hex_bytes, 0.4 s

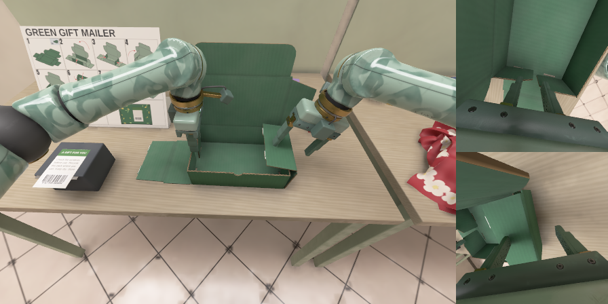R 170 363 329, -34 94 3, 94 34 -5, 88. L -88 367 349, -1 100 3, -4 3 -100, 37. Base. Camera 1229, 0 76 65, 100 0 0

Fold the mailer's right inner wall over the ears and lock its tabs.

8006AD8897E38207F38BD800800800800800800A6A800800800
